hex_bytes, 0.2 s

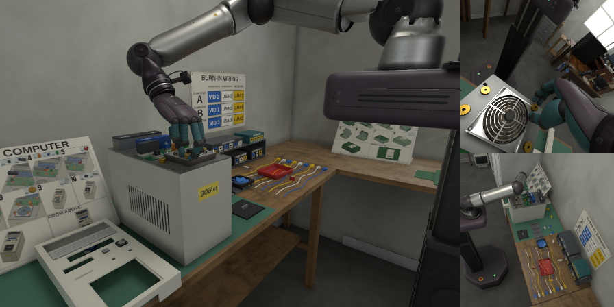R -98 149 557, 1 100 0, 79 0 -61, 22, tips 15 29 125, 23 66 125, 6 65 125, -10 41 66, -21 39 60. Base. Camera 422, 0 26 97, 100 0 0

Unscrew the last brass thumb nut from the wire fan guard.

800800800800800800CB67FF8258008007E18008007E0800800800800800800800800800800
